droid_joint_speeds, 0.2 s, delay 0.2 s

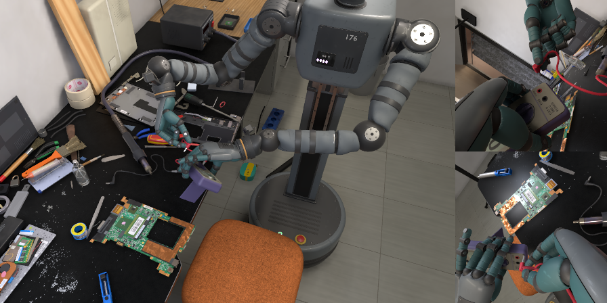R joints -3 32 43 105 70 -99 62, 377 -344 160, 25 87 -42, 58 -48 -65, 0, tips 15 39 124, 16 56 125, 7 45 63, -10 42 56, -22 42 51. L joints 51 -8 -88 70 -27 -25 61, 448 -292 120, 57 -44 -70, -19 75 -63, 57, tips 20 -8 126, 23 -86 128, 3 -72 130, -13 -75 122, -38 -123 85. Torso joints 711. Camera 1020 -11 907, -64 -21 -74, -32 95 1

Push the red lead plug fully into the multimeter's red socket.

[0.02, -0.03, -0.10, -0.01, -0.05, 0.08, 0.01, 1.00, 0.000, 0.000, 0.000, 0.000, 0.000, 0.000, 0.000, 0.000, 0.000, 0.000, 0.000, 0.000, 0.000, 0.000, 0.000, 0.01, -0.01, 0.00, -0.01, 0.01, 0.00, 0.00, 0.56, 0.000, 0.000, 0.000, 0.000, 0.000, 0.000, 0.000, 0.000, 0.000, 0.000, 0.000, 0.000, 0.000, 0.000, 0.000, -0.002]
